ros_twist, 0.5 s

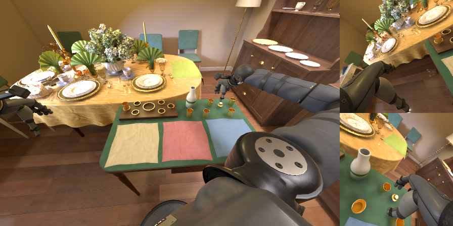R 378 -641 937, 0 1 -100, 78 -63 0, 62, tips 15 8 124, 24 86 126, 6 85 125, -10 40 66, -22 39 60. L 641 160 1023, 0 0 -100, -97 26 0, 96, tips 15 12 123, 21 -106 124, 4 -106 125, -13 -107 122, -28 -104 102. Base. Head -38 45. Camera 115 -50 1357, 56 -43 -71, -61 -79 0

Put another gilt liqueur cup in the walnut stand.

right_twist: {linear: {x: -0.042, y: -0.199, z: -0.009}, angular: {x: 0.01, y: 0.01, z: -0.25}}
right_gripper: {position: 0.062}
right_thumb: {thumb_x: 0.000, thumb_y: 0.000, thumb_z: 0.000}
right_index: {index_x: 0.000, index_y: 0.000, index_z: 0.000}
right_middle: {middle_x: 0.000, middle_y: 0.000, middle_z: 0.000}
right_ring: {ring_x: 0.000, ring_y: 0.000, ring_z: 0.000}
right_little: {little_x: 0.000, little_y: 0.000, little_z: 0.000}
left_twist: {linear: {x: 0.000, y: 0.000, z: 0.000}, angular: {x: 0.00, y: 0.00, z: 0.00}}
left_gripper: {position: 0.096}
left_thumb: {thumb_x: 0.000, thumb_y: 0.000, thumb_z: 0.000}
left_index: {index_x: 0.000, index_y: 0.000, index_z: 0.000}
left_middle: {middle_x: 0.000, middle_y: 0.000, middle_z: 0.000}
left_ring: {ring_x: 0.000, ring_y: 0.000, ring_z: 0.000}
left_little: {little_x: 0.000, little_y: 0.000, little_z: 0.000}
cmd_vel: {linear: {x: 0.000, y: 0.000}, angular: {z: 0.000}}
head: {pan: 0.00, tilt: 0.00}
